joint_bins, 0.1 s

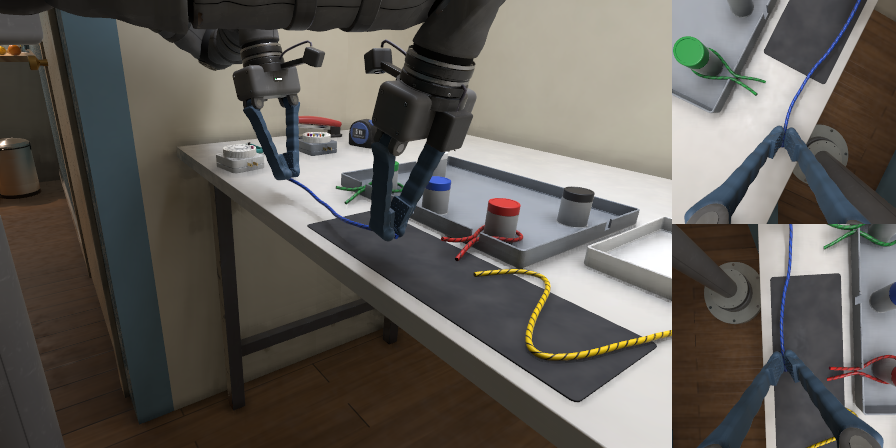R joints 69 -6 -55 34 103 -118 -68, 626 22 850, -21 17 -96, 62 79 0, 1. L joints 35 53 -48 127 89 -108 66, 444 216 848, 24 -13 -96, -47 -88 1, 1. Camera 657 -457 1042, -17 91 -38, 98 20 2

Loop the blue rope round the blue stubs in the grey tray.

128 130 129 132 130 130 152 0 130 129 130 128 130 129 132 1
